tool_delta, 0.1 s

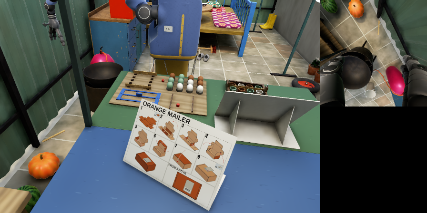R -818 635 1767, 0 100 0, -72 0 69, 152, tips 0 -92 177, 15 91 178, -15 90 179. Base. Camera 1604, 2 59 81, 100 -3 0

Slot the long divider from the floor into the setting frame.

R500499499500500500500t500501500i500500500m500500500 B506479510
